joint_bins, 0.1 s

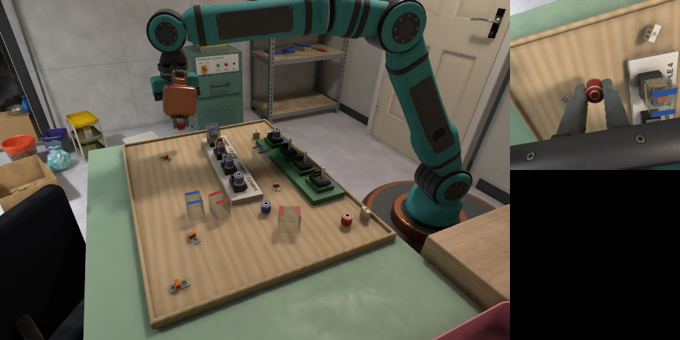R joints -3 27 67 0 85 -102, 926 49 923, 0 0 -100, -96 -26 0, 19. Camera 816 833 1263, -9 -84 -54, -99 11 0

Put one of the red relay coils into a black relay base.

125 119 140 128 125 131 31
